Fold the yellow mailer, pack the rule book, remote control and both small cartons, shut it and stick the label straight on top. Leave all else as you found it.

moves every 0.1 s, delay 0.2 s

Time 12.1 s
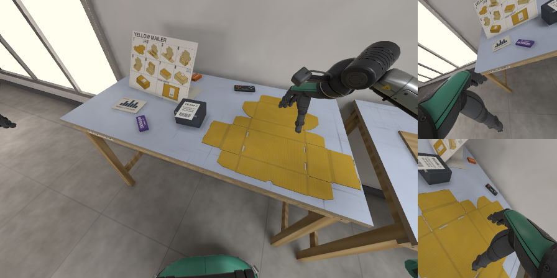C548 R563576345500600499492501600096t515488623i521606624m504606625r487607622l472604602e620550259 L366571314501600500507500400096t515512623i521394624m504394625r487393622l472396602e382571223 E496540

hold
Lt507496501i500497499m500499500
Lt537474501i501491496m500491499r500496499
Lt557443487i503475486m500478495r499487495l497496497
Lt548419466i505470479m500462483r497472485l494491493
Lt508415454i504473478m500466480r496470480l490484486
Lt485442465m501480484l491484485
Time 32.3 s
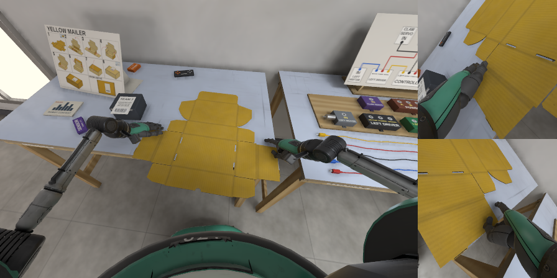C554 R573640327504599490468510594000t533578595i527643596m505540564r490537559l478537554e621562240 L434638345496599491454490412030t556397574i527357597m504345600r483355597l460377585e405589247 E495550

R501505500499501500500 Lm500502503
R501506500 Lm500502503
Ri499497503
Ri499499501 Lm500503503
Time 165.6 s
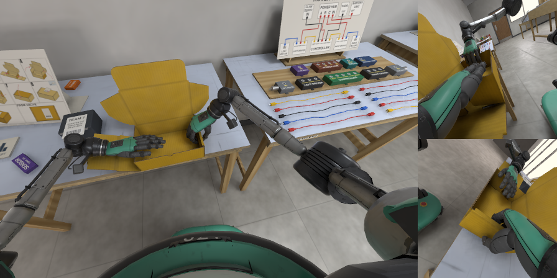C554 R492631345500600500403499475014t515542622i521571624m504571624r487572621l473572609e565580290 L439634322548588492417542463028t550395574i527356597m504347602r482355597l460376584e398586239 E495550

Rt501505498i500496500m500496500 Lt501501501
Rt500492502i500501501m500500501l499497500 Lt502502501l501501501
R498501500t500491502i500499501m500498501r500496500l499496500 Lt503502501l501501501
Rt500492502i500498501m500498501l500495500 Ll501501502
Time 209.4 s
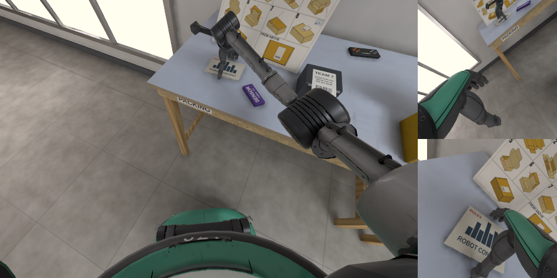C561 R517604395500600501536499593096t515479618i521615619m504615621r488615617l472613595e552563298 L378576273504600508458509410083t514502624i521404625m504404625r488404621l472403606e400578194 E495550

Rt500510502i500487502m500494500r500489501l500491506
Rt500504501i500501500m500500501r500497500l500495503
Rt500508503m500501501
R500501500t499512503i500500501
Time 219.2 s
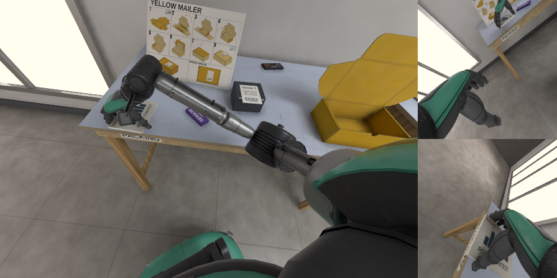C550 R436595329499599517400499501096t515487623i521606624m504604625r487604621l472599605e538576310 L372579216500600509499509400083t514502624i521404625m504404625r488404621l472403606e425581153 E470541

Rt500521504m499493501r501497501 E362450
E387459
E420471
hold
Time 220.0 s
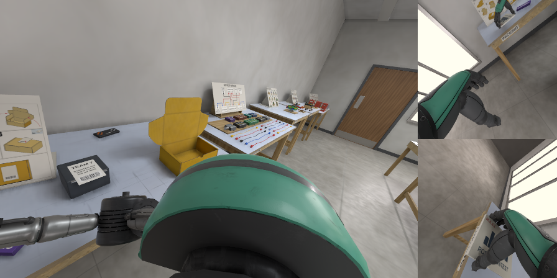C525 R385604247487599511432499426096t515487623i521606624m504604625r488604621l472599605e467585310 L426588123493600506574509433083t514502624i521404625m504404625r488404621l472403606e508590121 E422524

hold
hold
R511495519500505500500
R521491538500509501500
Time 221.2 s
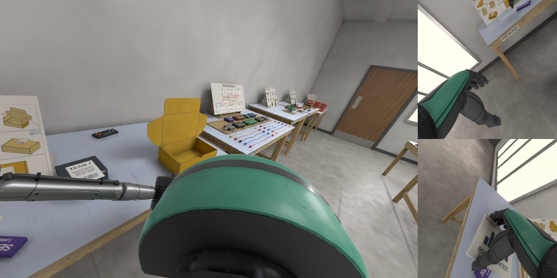C525 R404597281488598514415498447096t515487623i521606624m504604625r488604621l472599605e489585332 L426588123493600506574509433083t514502624i521404625m504404625r488404621l472403606e509590121 E422523

R527489548501511500500
R527489548500511500500
R527489548500511499500
R527489547501511499500e545472512
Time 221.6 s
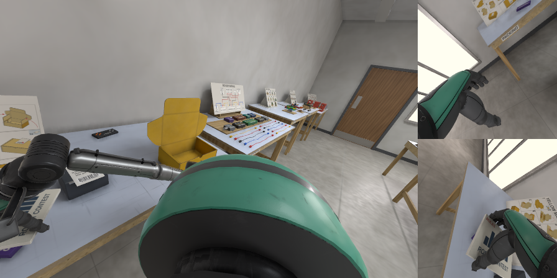C525 R416593300490598516408497461096t515487623i521606624m504604625r487604621l472599605e507577343 L426588123493600506574509433083t514502624i521404625m504404625r488404621l472403606e509590121 E422523

R526490545501510500500e541493500
R527491544500510500500e536514489
R530492544500510500500
R533492544501510500500
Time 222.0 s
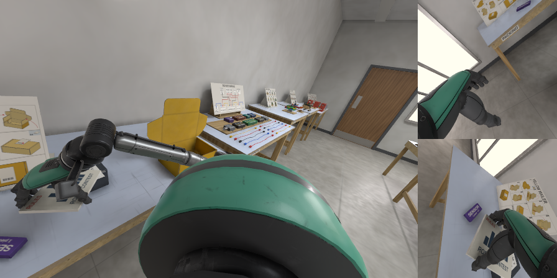C525 R426589320492598517403496475096t515487623i521606624m504604625r487604621l472599605e526568348 L426588123493600506574509433083t514502624i521404625m504404625r488404621l472403606e509590121 E422523

R538494542501509499500
R540495540501509499500
R541495539501509499500
R540495538500509499500
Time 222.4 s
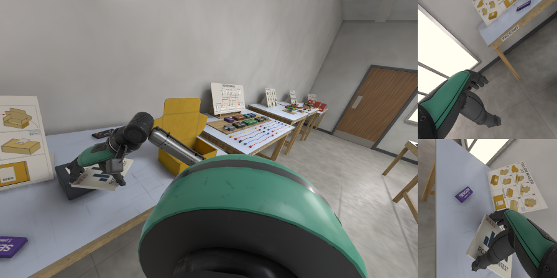C525 R440586337493598518401495488096t515487623i521606624m504604625r487604621l472599605e538579338 L426588123493600506574509433083t514502624i521404625m504404625r488404621l472403606e509590121 E422523

R540495538500508499500
R540496539500508499500
R541496539500509500500
R541496538501509500500
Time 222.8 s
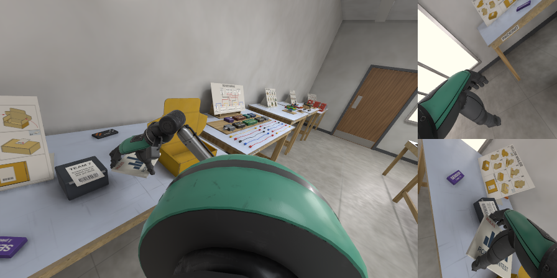C525 R457584353495598518400495500096t515487623i521606624m504604625r487604621l472599605e546586329 L426588123493600506574509433083t514502624i521404625m504404625r488404621l472403606e509590121 E422523

R540495538501509499500
R540495538500508499500i500488504r501498500
R540496538500508500500
R540496538500509500500
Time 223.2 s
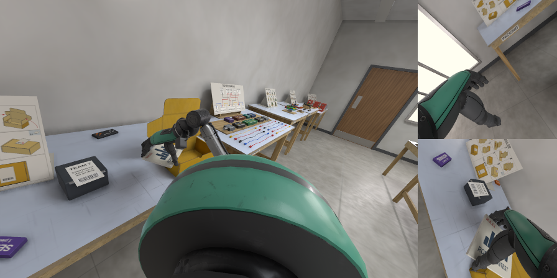C525 R473582369497598519401495513096t515487623i521606624m504604625r487604621l472599605e550589324 L426588123493600506574509433083t514502624i521404625m504404625r488404621l472403606e509590121 E422523

R534498540500512500500
R527501541500516500500
R520504540500519500500
R514505538501520500500
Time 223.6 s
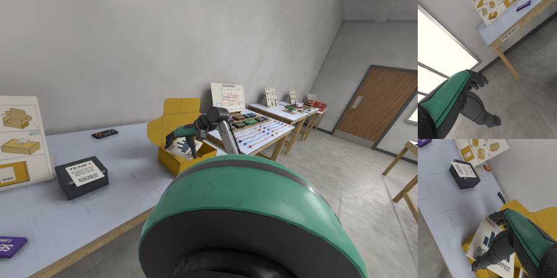C525 R488581385499598519404494527096t515487623i521607624m504604626r488604621l472599605e552588323 L426588123493600506574509433083t514502624i521404625m504404625r488404621l472403606e509590121 E422523

R508506535501520500500
R505507533501519501500
R503507532501519501500
R502507530501519500500
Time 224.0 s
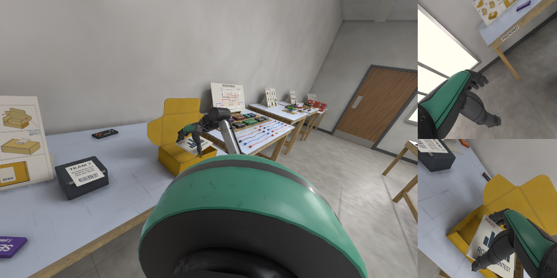C525 R494583401504598518415494553096t515487623i521607624m504604626r488604621l472599605e551586326 L426588123493600506574509433083t514502624i521404625m504404625r488404621l472403606e509590121 E422523

R501504520501513500500
hold
R500500501
Rm500495500r499498501
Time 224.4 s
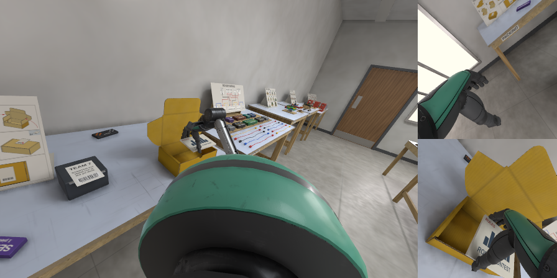C525 R495585411507598517428493569096t515487623i521607624m504604626r488604621l472599605e549585329 L426588123493600506574509433083t514502624i521404625m504404625r488404621l472403606e509590121 E422523

R498501501
R487510507
R475521514e494496507
R477533514501500499500
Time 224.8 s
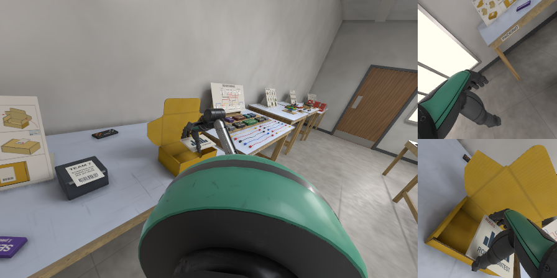C525 R494586411507598517428493569096t515487623i521607624m504604625r487604621l472599605e549585329 L426588123493600506574509433083t514502624i521404625m504404625r488404621l472403606e509590121 E422523

R486542509
R494544504
R498542502500500500500i500486503r500499500
R499534500499500499500
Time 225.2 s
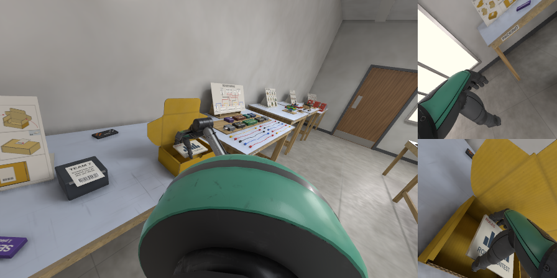C525 R487601416508598517428494569096t515487623i521607624m504604625r487604622l472599605e547585330 L426588123493600506574509433083t514502624i521404625m504404625r488404621l472403606e509590121 E422523

R500526500498500498500
R500514500
hold
hold
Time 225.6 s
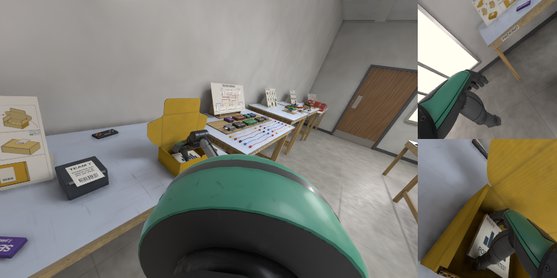C525 R486614416510598515428496570096t515487623i521605624m504604625r487604621l472599605e546588327 L426588123493600506574509433083t514502624i521404625m504404625r488404621l472403606e509590121 E422523

R500499500
hold
R500502500
R500504500
R500505500
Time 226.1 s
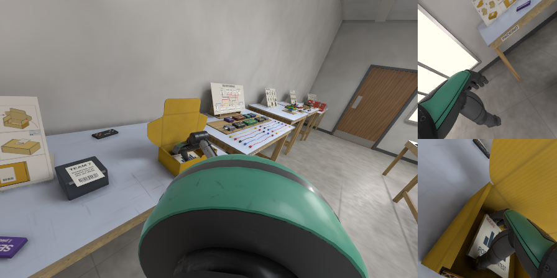C525 R486614416510598515428496570096t515487623i521605624m504604625r487604621l472599605e546589327 L426588123493600506574509433083t514502624i521404625m504404625r488404621l472403606e509590121 E422523

R500505499
R500506499499500500500i499489503m500494501r501498500
R500500500500500500500
hold
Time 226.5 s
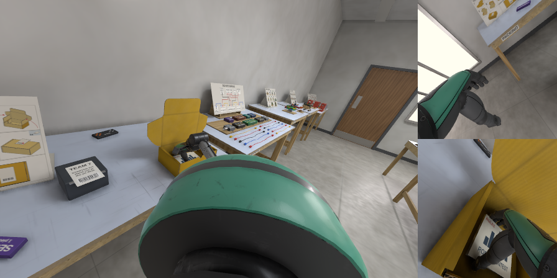C525 R486616416510598516428496570096t515487623i522605624m504604625r487604621l472599605e546589326 L426588123493600506574509433083t514502624i521404625m504404625r488404621l472403606e509590121 E422523

hold
hold
hold
hold
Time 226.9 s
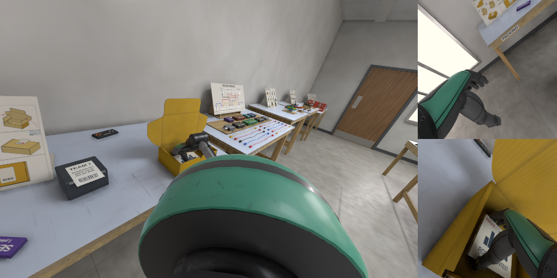C525 R486616416510598515428496570096t515487623i521606624m504604625r487604621l472599605e546589327 L426588123493600506574509433083t514502624i521404625m504404625r488404621l472403606e509590121 E422523

R500500500t502520504r500497501
Rt501509503i500495502m500497501r500499500l500501500
R500500500499500500500t499500500i500501500m500501500r500501500
Rt500499500i500501499
Rt500499500i500501499m500502500r500502500l500501499
Ri500502498m500502499r500503500l500502499
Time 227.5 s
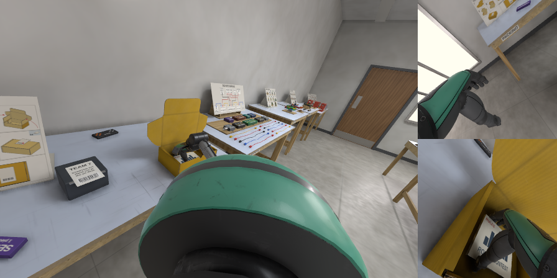C525 R486616416510598514428497570096t514485622i521608623m504605626r487605621l472599605e546589327 L426588123493600506574509433083t514502624i521404625m504404625r488404621l472403606e509590121 E422523

Rt500498499i500504498m500504498r500504500
Rt500493496i500507495m500507496r500508497l500509495
Rt500495497i500505497m500505497r500506497l500507495
Ri500502499r500503498l500506496
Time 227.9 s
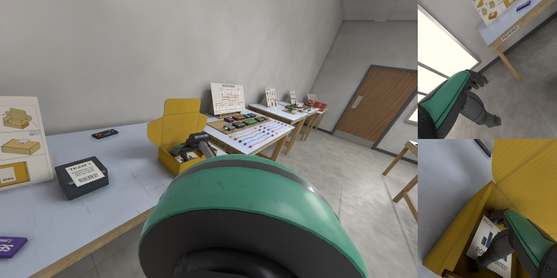C525 R486616416510598515428497570096t515483621i521610621m504609624r487609621l472602604e546589327 L426588123493600506574509433083t514502624i521404625m504404625r488404621l472403606e509590121 E422523

Rt500501500i500499501l500504497
Ri500498502
Rt500501500
hold
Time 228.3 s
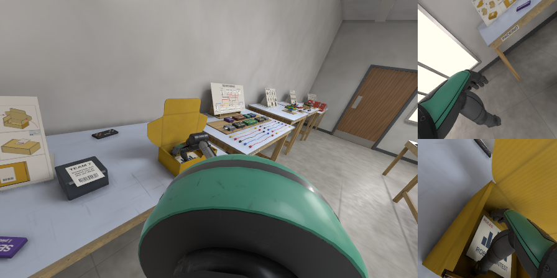C525 R486616416510598515428497570096t515480619i521613619m504613622r487614618l472610598e546589327 L426588123493600506574509433083t514502624i521404625m504404625r488404621l472403606e509590121 E422523

hold
R500497500
R501484499501500501500
R501469499
R502459498501500501500
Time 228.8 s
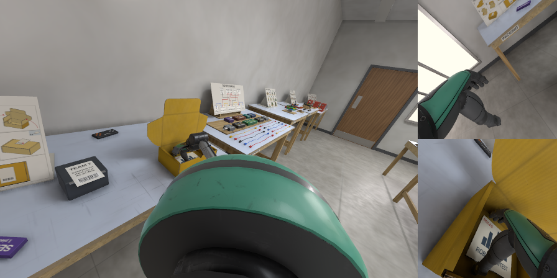C525 R486616416510598515428497570096t515481619i521612621m504613622r487614618l472611598e546589327 L426588123493600506574509433083t514502624i521404625m504404625r488404621l472403606e509590121 E422523

R503457497501500501500
R504455496
R504457495
R503472497
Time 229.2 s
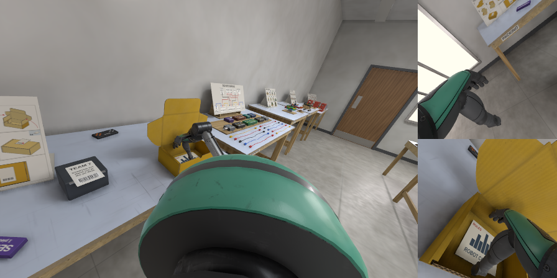C525 R487601416508598517428494570096t515481619i521612621m504613622r487614618l472611598e546586329 L426588123493600506574509433083t514502624i521404625m504404625r488404621l472403606e509590121 E422523

R501489499
hold
hold
hold
